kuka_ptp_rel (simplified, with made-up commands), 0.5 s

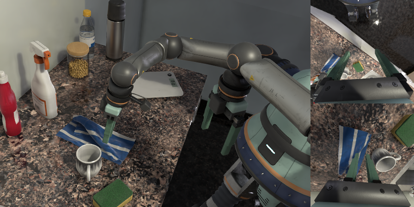R joints 84 43 -77 84 -101 91 -102, 542 -257 985, 16 -1 -99, 61 78 9, 21. L joints 122 8 -90 91 122 -94 84, 346 -26 1148, 0 0 -100, 0 100 0, 80. Torso joints 364. Camera 777 367 1684, -40 -66 -64, -90 42 13

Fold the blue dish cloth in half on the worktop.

R: PTP_REL {A1 0.74, A2 1.88, A3 -1.81, A4 -13.36, A5 -5.94, A6 -7.52, A7 -25.46}
L: PTP_REL {A1 0.02, A2 0.12, A3 0.03, A4 0.17, A5 0.01, A6 0.03, A7 0.05}
